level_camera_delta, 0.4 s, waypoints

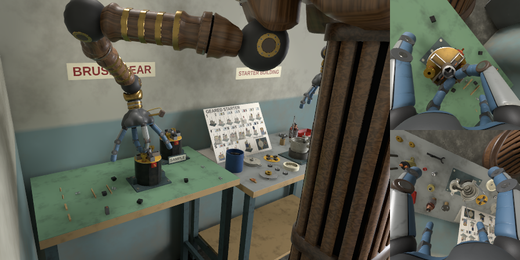R 701 313 1468, 0 100 0, -99 0 -16, 195, tips 0 -110 179, 109 0 179, 0 109 179, -109 0 179. L -200 435 1027, 19 95 -26, 52 -32 -79, 6, tips 0 13 163, 121 0 175, 0 -13 163, -121 0 174. Base. Camera 1373, 1 31 95, 100 -3 0

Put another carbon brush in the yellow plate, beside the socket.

R500500500500500500500t500500500i500500500m500500500r500500500 L500500500500500500505t500503500i500500500m500497500r500500500 B500500500
